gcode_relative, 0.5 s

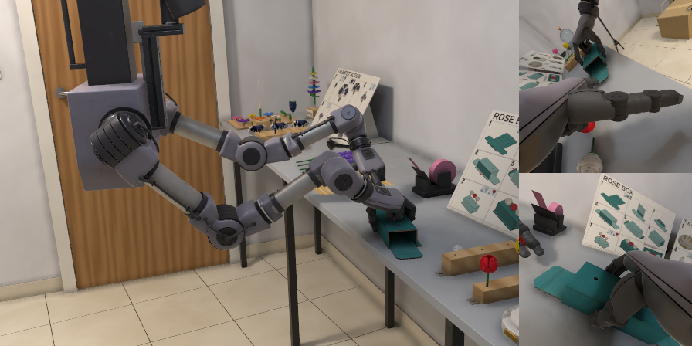R 687 -128 829, 21 28 -94, 98 1 22, 68, tips 15 5 124, 24 88 126, 5 87 125, -12 43 56, -28 40 51. L 678 118 823, 9 -1 -100, -17 99 -2, 96, tips 107 -5 81, 30 -139 102, 5 -145 110, -11 -35 65, -26 -33 59. Base. Camera 321 -1599 1419, 2 96 -28, 100 -4 -6

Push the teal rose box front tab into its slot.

T1 G91 G1 X0.1 Y-16.5 Z31.5 A18.9 B0.8 C0.0 S53.2
T2 G91 G1 X0.2 Y-22.4 Z36.1 A-19.4 B0.0 C-1.4 S69.0
T2 M100 (thumb) -73.2 -11.3 24.8
T2 M100 (index) -3.4 30.0 7.9
T2 M100 (middle) 0.0 18.6 0.5
T2 M100 (ring) -2.6 -30.8 30.9
T2 M100 (little) -6.4 -34.3 29.7
